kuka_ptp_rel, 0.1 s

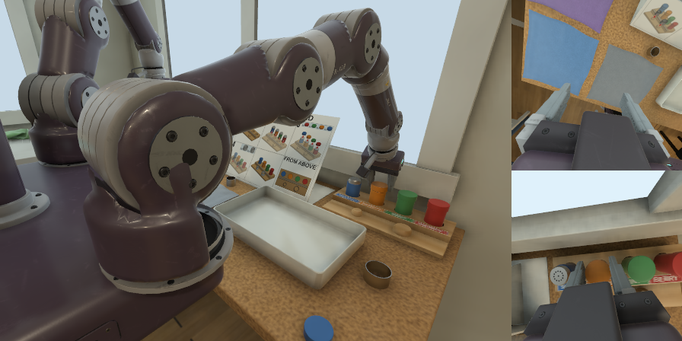R joints 2 72 -13 70 8 21 -12, 709 -197 94, 49 3 -87, 7 -100 0, 45. L joints 41 26 -12 117 3 44 -33, 361 433 246, 8 2 -100, 18 -98 0, 94. Torso joints 710. Base. Camera -31 -401 393, 67 65 -37, 70 -71 2

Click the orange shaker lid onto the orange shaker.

R: PTP_REL {A1 -0.07, A2 0.23, A3 0.06, A4 -0.18, A5 -0.06, A6 -0.11, A7 0.11}
R: GRIP(34.8)
L: PTP_REL {A1 -0.04, A2 0.03, A3 0.00, A4 -0.04, A5 -0.02, A6 0.02, A7 0.05}
